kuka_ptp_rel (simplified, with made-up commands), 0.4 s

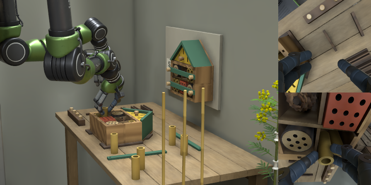R joints -42 1 89 -10 -48 -130, 419 133 96, -8 39 -92, -99 -9 5, 20, tips 0 -19 146, 12 18 147, -12 19 147. L joints -1 -5 111 -27 -76 -138, 481 265 180, 0 0 -100, 74 67 0, 45, tips 0 32 145, 12 -30 147, -12 -30 147. Torso joints 828. Base. Camera -424 -1413 555, 53 82 -22, 84 -55 -1

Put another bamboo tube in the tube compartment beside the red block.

R: PTP_REL {A1 2.05, A2 -2.08, A3 4.94, A4 -3.34, A5 -6.19, A6 4.05}
R: GRIP(41.3)
R: SET_thumb({thumb_x 0.0, thumb_y -10.7, thumb_z 0.2})
R: SET_index({index_x 0.0, index_y 10.4, index_z 0.1})
R: SET_middle({middle_x 0.0, middle_y 9.4, middle_z 0.1})
L: GRIP(36.1)
L: SET_thumb({thumb_x 0.0, thumb_y -3.1, thumb_z -0.4})
L: SET_index({index_x 0.0, index_y 2.3, index_z -0.4})
L: SET_middle({middle_x 0.0, middle_y 2.3, middle_z -0.4})
